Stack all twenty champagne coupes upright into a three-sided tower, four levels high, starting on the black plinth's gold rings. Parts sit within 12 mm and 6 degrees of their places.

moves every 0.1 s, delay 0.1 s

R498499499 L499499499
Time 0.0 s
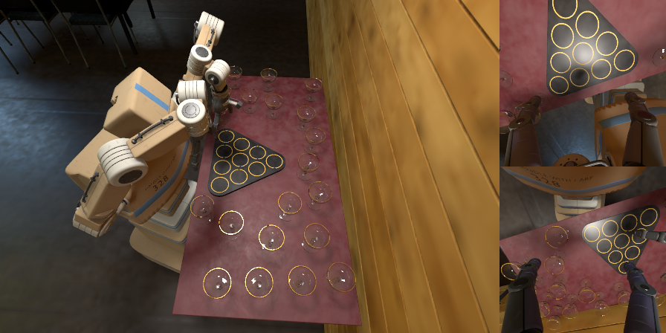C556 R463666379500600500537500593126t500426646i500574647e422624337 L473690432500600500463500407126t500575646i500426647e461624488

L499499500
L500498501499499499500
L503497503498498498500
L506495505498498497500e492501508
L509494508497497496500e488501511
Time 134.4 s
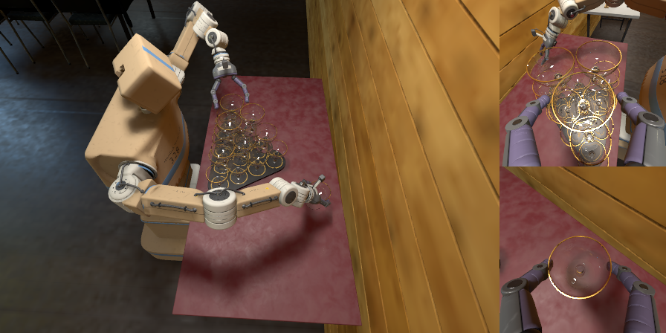C556 R569725369553574541560500420082t500446646i500545647e478659323 L482668438523564427404500471107t500562646i500438647e443639539

R494477502500499500500 L502482504500504501500
R489468505500498500500 L504477505499506500500
R484459508500497501500 L508475506499509499500
R479453510500496501500 L510475506499510499500
R477452512500495500500 L511478507499510500500
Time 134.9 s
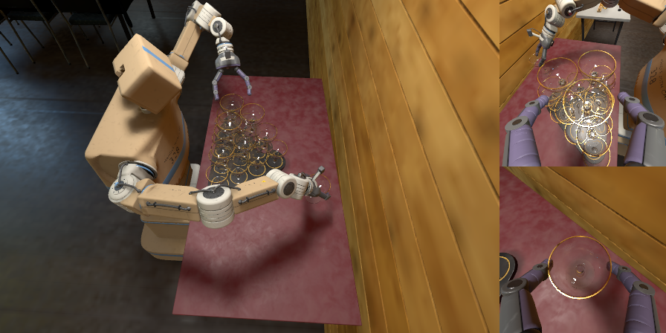C556 R565712372552574542562500422082t500446646i500545647e475650321 L484659441516564425402500480109t500563646i500438647e443637538

R475451514500494500500 L511479507499511500500
R474452515500494501500 L511481508499511500500e506487488
R474452515500494500500 L511483508499511500500e499480486
R473453515500494500500 L511484510499511500500e492475485
R472453515500494501500 L511485515499511499500e492476485
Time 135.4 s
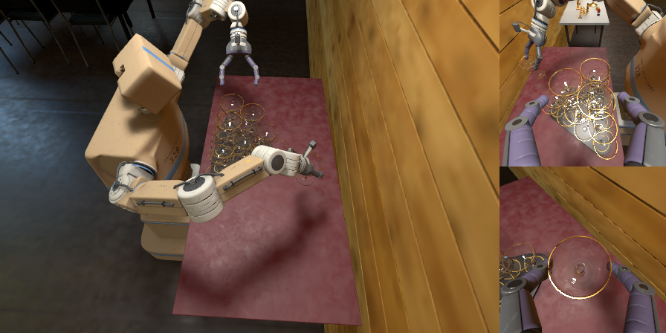C556 R553687379548574547570500428082t500446646i500545647e468635319 L490649445500562422400499500109t500563646i500438647e445631533

R473454515500494501500 L509487520500510499500e497482486
R472454517501493500500 L508490525500510500500e502489488
R471455517500493500500 L506494528500509500500e504494492
R471456517500494500500 L502497530500508500500
R470456518500494500500 L498500529500506500500
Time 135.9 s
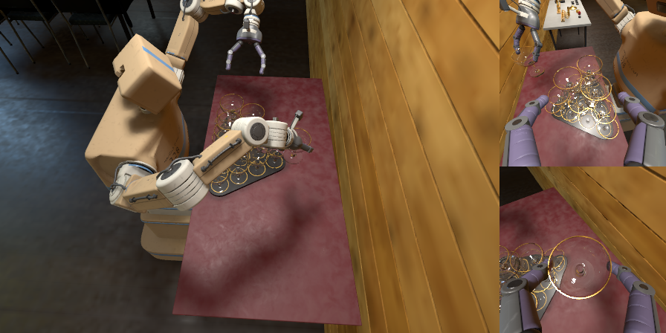C556 R538663388542574552578500437082t500446646i500545647e459622322 L495643457485562423402500519109t500563646i500438647e443623528

R469459518500494501500 L496503525500505500500
R467460520500493500500 L495503520500505500500
R465463522500493500500 L496503514500504500500
R463468524500494500500 L497502507501503500500
R461476526501494500500 L498501502e505504500
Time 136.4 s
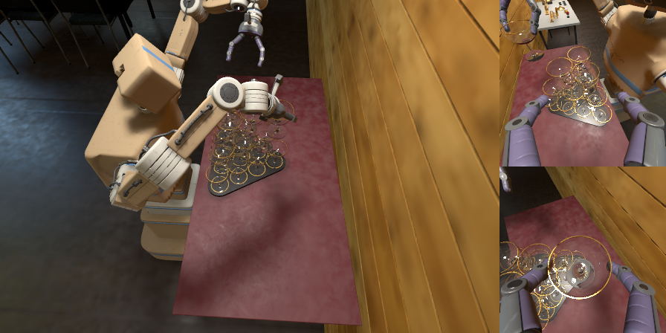C556 R521641400536574556585500447082t500446646i500545647e450612330 L494645470478561424404500528109t500563646i500438647e442624529

R457483528501493500500
R457490529500493500500
R457495528500494500500
R461499525500495501500
R469500519501496501500
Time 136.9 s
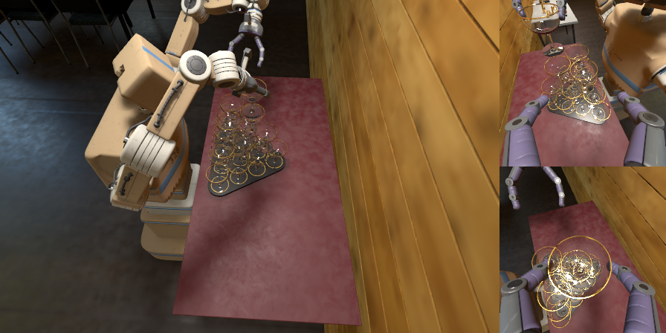C556 R499634416529574560590500456082t500446646i500545647e443607333 L494645471477562425405500530109t500563646i500438647e443625530

R477500514501497500500
R486500507500498500500
R492499503
R496499501
R498499499501499500500
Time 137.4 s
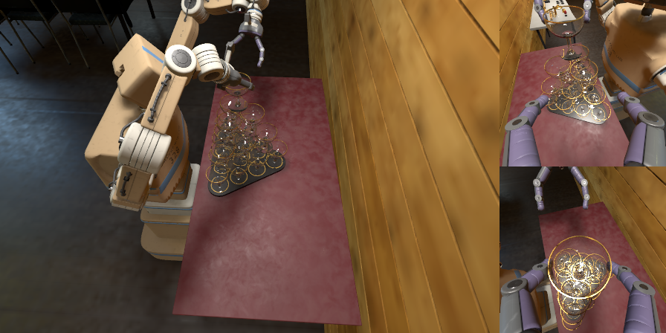C556 R489634423526575561592500460082t500446646i500545647e442606334 L494645471477562425405500530109t500563646i500438647e443625530

hold
hold
hold
R498502499
R498507500
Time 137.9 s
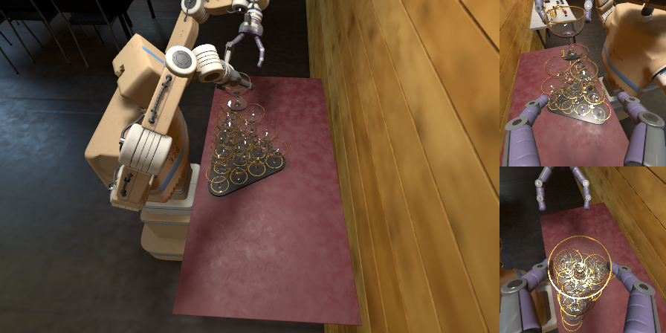C556 R489634423526574562592500461082t500446646i500545647e442606333 L494645471477562425404500530109t500563646i500438647e443625530

R499509499
R499509498
R498508499
R498506499
R499505499
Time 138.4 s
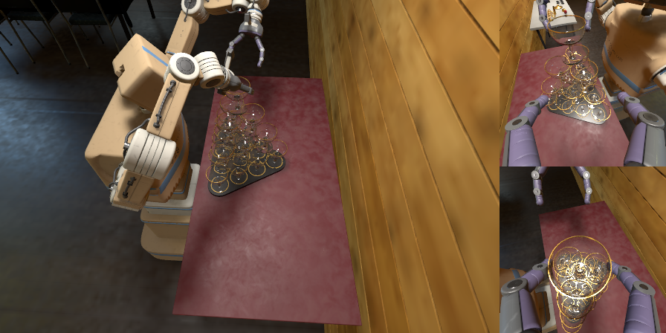C556 R488639423526574562592500461082t500446646i500545647e445608331 L494645471477562425404500530109t500563646i500438647e443625530

R499503499
R498502499
hold
R499499498
hold
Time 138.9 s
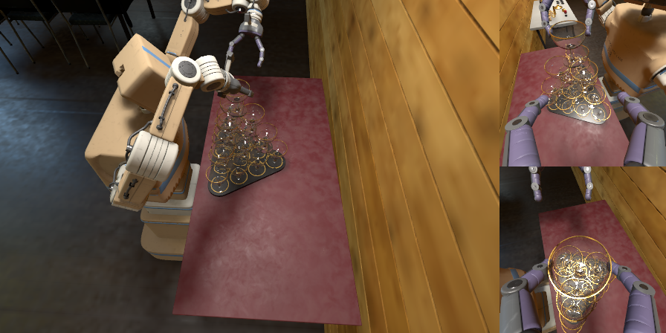C556 R488642423526574562592500461082t500446646i500545647e446609330 L494645471477562425404500530109t500563646i500438647e443625530

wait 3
Rt500512501i500484499
Rt500504500i500495500
Rt500499500i500501500
Rt500497500i500503500
Rt500495500i500505500
Rt500486499i500518499
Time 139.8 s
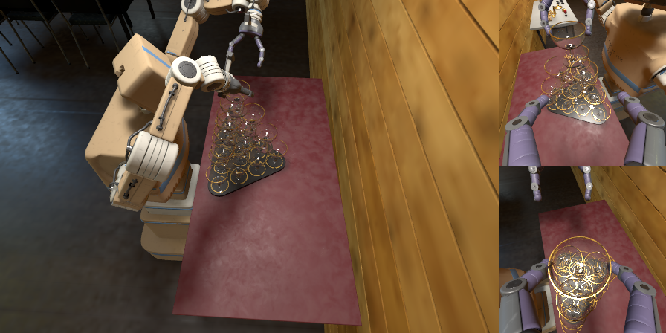C556 R489642423526574562592500461087t500443646i500548647e446609330 L494645471477562425404500530109t500563646i500438647e443625530

Rt500490500i500516500
Rt500497500i500510500
Ri500503500
hold
Rt500501500
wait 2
R497495494
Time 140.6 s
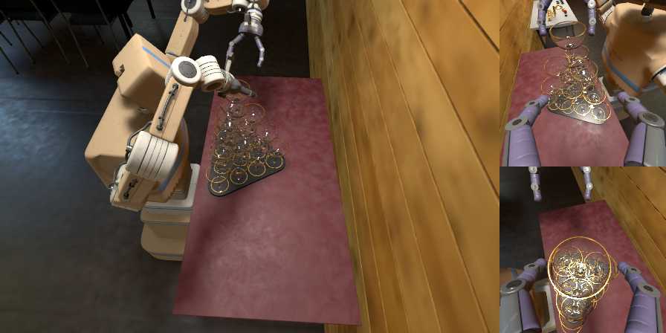C556 R489642423526574562592500461111t500436646i500563647e446609330 L494645471477562425405500530109t500563646i500438647e443625530

R494491488
R490487479500500499500
R488486470501500499500
R487490462503499499500
R487497457504499499500
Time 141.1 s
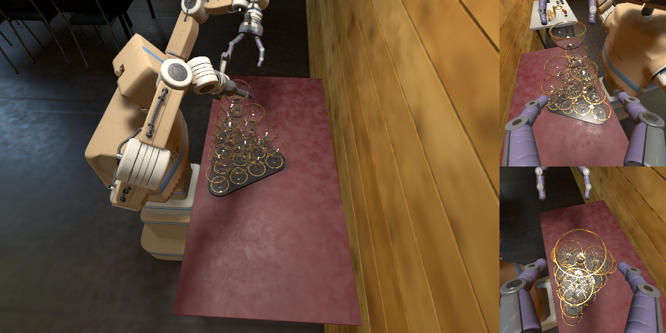C556 R485637415527573563592500461111t500436646i500563647e442608323 L494645471477562425405500530109t500563646i500438647e443625530

R488503455504499498500
R488506455505499498500
R488507457505498498500
R489508459505498499500
R491507466504499499500
